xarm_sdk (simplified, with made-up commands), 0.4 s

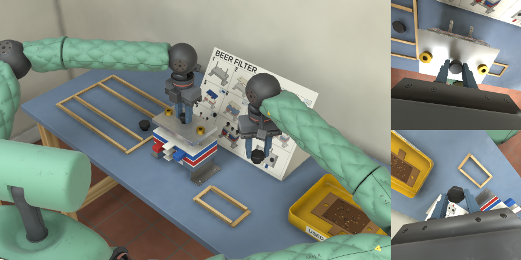R 583 -346 213, 0 0 -100, -45 89 0, 40. L 703 -86 191, -1 0 -100, -42 -91 0, 29. Camera -460 -528 1145, 73 26 -63, 32 -95 -1
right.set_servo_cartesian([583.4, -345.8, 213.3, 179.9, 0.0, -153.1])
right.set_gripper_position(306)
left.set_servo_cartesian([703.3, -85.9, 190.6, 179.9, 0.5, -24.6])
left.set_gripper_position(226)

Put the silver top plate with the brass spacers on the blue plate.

right.set_servo_cartesian([583.1, -345.9, 213.6, 179.9, 0.0, -153.1])
right.set_gripper_position(215)
left.set_servo_cartesian([703.0, -85.9, 177.5, 179.9, 0.4, -24.6])
left.set_gripper_position(143)
